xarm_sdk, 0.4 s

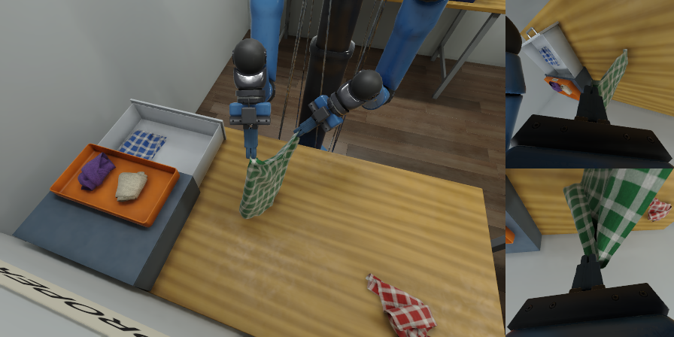R 571 -92 378, 61 21 -76, -29 96 4, 2. L 385 -6 287, 32 -63 -71, 55 73 -41, 2. Base. Camera 909 60 885, -49 -22 -84, -35 94 -4
right.set_servo_cartesian([571.2, -92.2, 377.8, 177.1, 40.1, -165.2])
right.set_gripper_position(19)
left.set_servo_cartesian([385.1, -6.0, 286.7, -150.1, 35.4, 161.7])
left.set_gripper_position(16)
base.move(0.0, 0.0, 0.0)

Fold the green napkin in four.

right.set_servo_cartesian([569.3, -103.6, 358.0, 188.7, 36.5, -147.9])
right.set_gripper_position(27)
left.set_servo_cartesian([358.5, -13.6, 302.2, -146.5, 31.0, 159.6])
left.set_gripper_position(26)
base.move(0.0, 0.1, 0.0)
